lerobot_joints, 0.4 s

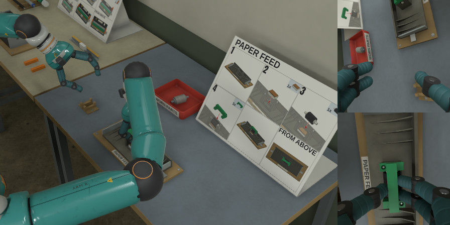R joints 116 44 -59 85 91 -98 63, 560 -26 72, 1 12 -99, 100 7 2, 10, tips 0 -15 144, 12 12 145, -12 12 146. L joints 95 94 -39 127 -89 66 -132, 523 198 159, 53 -37 -77, -79 14 -60, 59, tips 0 39 145, 12 -38 146, -12 -38 147. Torso joints 321. Base. Camera 91 -880 957, 44 64 -63, 83 -56 1
{"right_j1.pos": 115.8, "right_j2.pos": 43.6, "right_j3.pos": -59.3, "right_j4.pos": 84.6, "right_j5.pos": 91.2, "right_j6.pos": -97.8, "right_j7.pos": 62.8, "right_grip.pos": 8, "right_thumb_x.pos": 0.0, "right_thumb_y.pos": -14.9, "right_thumb_z.pos": 144.1, "right_index_x.pos": 11.5, "right_index_y.pos": 12.3, "right_index_z.pos": 145.1, "right_middle_x.pos": -11.5, "right_middle_y.pos": 12.4, "right_middle_z.pos": 145.7, "left_j1.pos": 95.2, "left_j2.pos": 94.4, "left_j3.pos": -39.2, "left_j4.pos": 127.1, "left_j5.pos": -88.6, "left_j6.pos": 65.5, "left_j7.pos": -131.6, "left_grip.pos": 47, "left_thumb_x.pos": 0.0, "left_thumb_y.pos": 38.8, "left_thumb_z.pos": 145.5, "left_index_x.pos": 11.5, "left_index_y.pos": -37.6, "left_index_z.pos": 146.4, "left_middle_x.pos": -11.5, "left_middle_y.pos": -37.8, "left_middle_z.pos": 146.6, "t1.pos": 320.5, "forward.pos": 0.0, "left.pos": 0.0, "turn_left.pos": 0.0}

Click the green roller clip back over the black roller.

{"right_j1.pos": 116.1, "right_j2.pos": 43.9, "right_j3.pos": -58.8, "right_j4.pos": 84.5, "right_j5.pos": 91.7, "right_j6.pos": -98.0, "right_j7.pos": 62.7, "right_grip.pos": 19, "right_thumb_x.pos": 0.0, "right_thumb_y.pos": -24.6, "right_thumb_z.pos": 144.2, "right_index_x.pos": 11.5, "right_index_y.pos": 22.0, "right_index_z.pos": 145.6, "right_middle_x.pos": -11.5, "right_middle_y.pos": 22.7, "right_middle_z.pos": 146.0, "left_j1.pos": 95.1, "left_j2.pos": 94.4, "left_j3.pos": -39.2, "left_j4.pos": 127.1, "left_j5.pos": -88.6, "left_j6.pos": 65.5, "left_j7.pos": -131.6, "left_grip.pos": 48, "left_thumb_x.pos": 0.0, "left_thumb_y.pos": 39.1, "left_thumb_z.pos": 145.5, "left_index_x.pos": 11.5, "left_index_y.pos": -38.4, "left_index_z.pos": 146.5, "left_middle_x.pos": -11.5, "left_middle_y.pos": -38.1, "left_middle_z.pos": 146.7, "t1.pos": 320.5, "forward.pos": 0.0, "left.pos": 0.0, "turn_left.pos": 0.0}
